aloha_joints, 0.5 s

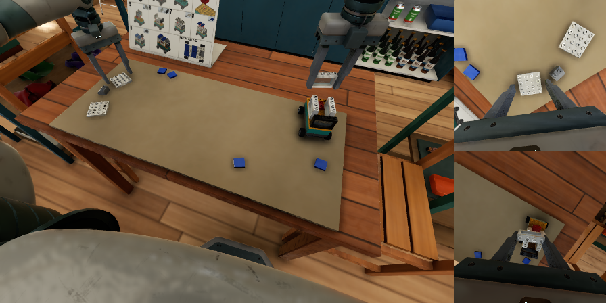R joints 110 26 -106 91 -72 84 47, 638 -115 159, -1 0 -100, 25 -97 0, 63. L joints 96 61 -103 65 96 -84 -119, 647 611 41, 0 0 -100, -84 54 0, 82. Torso joints 552. Base. Camera 123 21 514, 52 15 -84, 27 -96 0
[1.672, 1.060, -1.796, 1.132, 1.675, -1.465, -2.076, 0.64, 1.924, 0.450, -1.843, 1.585, -1.250, 1.459, 0.818, 0.49, 0.552, 0.000, 0.000, 0.000]

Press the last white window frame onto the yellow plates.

[1.672, 1.061, -1.796, 1.132, 1.675, -1.465, -2.076, 0.64, 1.846, 0.458, -1.887, 1.533, -1.316, 1.389, 0.901, 0.41, 0.552, 0.000, 0.000, 0.000]
